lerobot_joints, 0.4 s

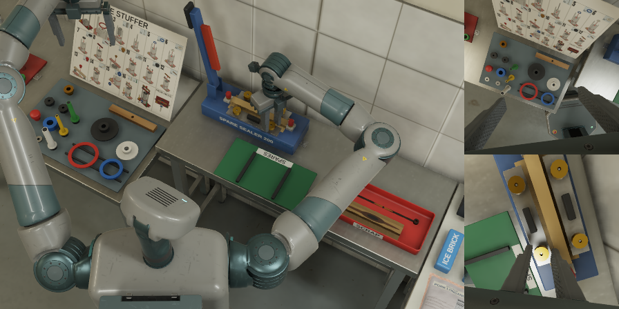R joints 92 48 -81 104 -86 100 -157, 597 -280 903, 0 0 -100, 54 -84 0, 33. L joints 135 20 -125 55 -47 102 -153, 681 230 1192, 0 0 -100, 0 -100 0, 128. Torso joints 570. Base. Camera -488 -181 2447, 53 1 -85, 0 -100 -2
{"right_j1.pos": 92.2, "right_j2.pos": 48.1, "right_j3.pos": -80.6, "right_j4.pos": 103.8, "right_j5.pos": -86.2, "right_j6.pos": 99.9, "right_j7.pos": -156.5, "right_grip.pos": 26, "left_j1.pos": 135.0, "left_j2.pos": 19.5, "left_j3.pos": -125.0, "left_j4.pos": 55.4, "left_j5.pos": -47.0, "left_j6.pos": 101.6, "left_j7.pos": -152.9, "left_grip.pos": 100, "t1.pos": 570.0, "forward.pos": 0.0, "left.pos": 0.0, "turn_left.pos": 0.0}

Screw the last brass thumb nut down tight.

{"right_j1.pos": 92.2, "right_j2.pos": 48.1, "right_j3.pos": -80.8, "right_j4.pos": 103.7, "right_j5.pos": -86.1, "right_j6.pos": 99.9, "right_j7.pos": -115.4, "right_grip.pos": 13, "left_j1.pos": 135.0, "left_j2.pos": 19.5, "left_j3.pos": -125.0, "left_j4.pos": 55.5, "left_j5.pos": -47.0, "left_j6.pos": 101.6, "left_j7.pos": -152.9, "left_grip.pos": 100, "t1.pos": 570.0, "forward.pos": -0.1, "left.pos": 0.0, "turn_left.pos": 0.0}
